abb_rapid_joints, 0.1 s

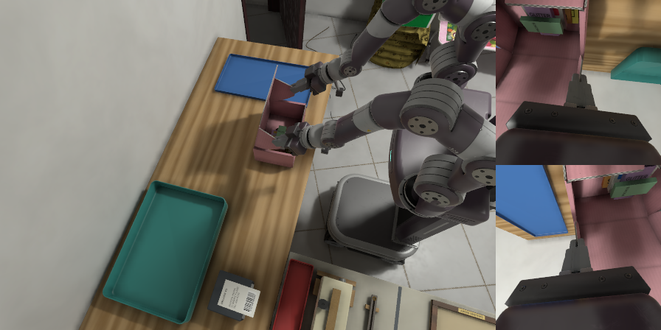R joints -11 4 45 110 8 -28 -6, 505 -116 188, 75 8 -66, -13 99 -2, 2. L joints -13 -10 65 97 16 -21 -12, 503 110 187, 75 -7 -66, 11 99 2, 2. Torso joints 695. Base. Camera 357 572 1056, 22 -37 -90, -94 -32 -11
T_ROB_R: MoveAbsJ [-11.2,3.7,44.9,110.3,8.2,-28.0,-5.6], vmax, fine, tool0;
T_ROB_R: g_MoveTo 1.9;
T_ROB_L: MoveAbsJ [-13.0,-9.6,64.9,96.7,16.1,-21.4,-11.8], vmax, fine, tool0;
T_ROB_L: g_MoveTo 1.9;
Set_torso [694.8];
Set_base [0.0,0.0,0.0];

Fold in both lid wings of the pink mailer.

T_ROB_R: MoveAbsJ [-19.2,5.8,49.1,110.3,25.0,-40.9,-7.3], vmax, fine, tool0;
T_ROB_R: g_MoveTo 0.0;
T_ROB_L: MoveAbsJ [-21.0,-6.9,67.7,97.5,32.4,-35.6,-13.6], vmax, fine, tool0;
T_ROB_L: g_MoveTo 0.0;
Set_base [0.1,0.0,0.0];
